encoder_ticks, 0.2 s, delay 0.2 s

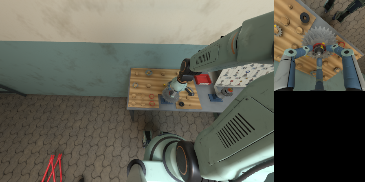R joints 4 10 131 -1 31 -100, 334 -27 940, 0 -1 -100, -11 99 -1, 43, tips 0 -29 147, 25 14 146, -26 15 147. Torso joints 277. Base. Camera 36 212 1507, 46 2 -89, 4 -100 0
2093,2160,3543,2042,2399,914,43,0,-29,147,25,14,146,-26,15,147,277,0,0,2048

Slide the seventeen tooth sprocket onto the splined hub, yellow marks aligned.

2079,2131,3504,2039,2468,947,65,0,-40,147,35,20,146,-36,20,147,277,0,0,2048
